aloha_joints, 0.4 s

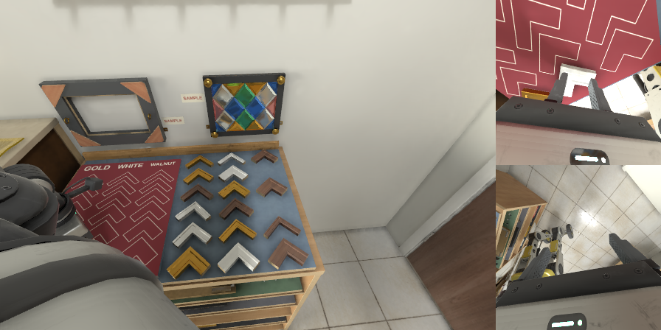R joints 29 110 -7 125 -62 98 -150, 272 -374 360, 0 0 -100, 0 -100 0, 110. L joints 56 127 -111 126 76 -39 -3, 86 485 70, 0 0 -100, -8 -100 0, 40. Torso joints 426. Base. Head 35 43. Camera 108 48 545, 60 42 -68, 57 -82 0
[0.973, 2.218, -1.942, 2.203, 1.332, -0.677, -0.054, 0.36, 0.504, 1.925, -0.118, 2.174, -1.078, 1.714, -2.615, 1.00, 0.426, 0.000, 0.000, 0.000, 0.612, 0.749]

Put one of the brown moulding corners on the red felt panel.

[0.975, 2.099, -1.755, 2.290, 1.305, -0.865, 0.182, 0.73, 0.504, 1.925, -0.119, 2.174, -1.079, 1.713, -2.615, 1.00, 0.427, 0.000, 0.000, 0.000, 0.611, 0.749]
